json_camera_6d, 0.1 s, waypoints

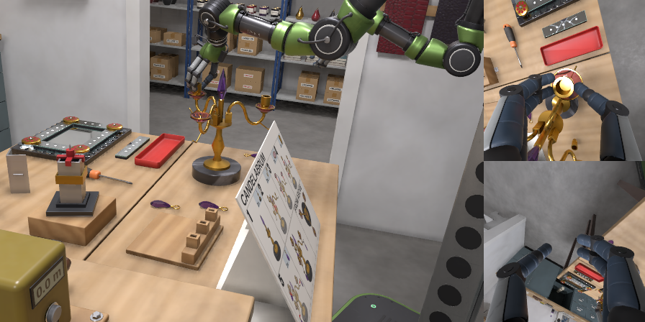R 265 -365 1629, -39 71 58, 25 69 -68, 38, tips 0 -28 146, 12 27 146, -12 27 146. L -135 -232 1394, -45 82 37, 52 -9 85, 28, tips 0 23 145, 12 -23 147, -12 -22 146. Base. Camera 602, 9 -91 -39
{"right": {"position": [0.265, -0.365, 1.629], "rotation": [0.884, 0.122, 0.451, 0.250, 0.693, -0.676], "gripper": 0.038, "thumb": [0.000, -0.028, 0.146], "index": [0.012, 0.027, 0.146], "middle": [-0.012, 0.027, 0.146]}, "left": {"position": [-0.135, -0.232, 1.394], "rotation": [-0.727, -0.569, 0.385, 0.522, -0.094, 0.848], "gripper": 0.028, "thumb": [0.000, 0.023, 0.145], "index": [0.012, -0.023, 0.147], "middle": [-0.012, -0.022, 0.146]}, "base": [0.000, 0.000, 0.000]}

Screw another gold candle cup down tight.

{"right": {"position": [0.265, -0.364, 1.630], "rotation": [0.882, 0.121, 0.455, 0.255, 0.689, -0.678], "gripper": 0.038, "thumb": [0.000, -0.027, 0.146], "index": [0.012, 0.027, 0.146], "middle": [-0.012, 0.026, 0.146]}, "left": {"position": [-0.135, -0.233, 1.395], "rotation": [-0.915, -0.390, -0.102, -0.028, -0.190, 0.981], "gripper": 0.030, "thumb": [0.000, 0.024, 0.145], "index": [0.012, -0.023, 0.147], "middle": [-0.012, -0.022, 0.146]}, "base": [0.000, 0.000, 0.000]}
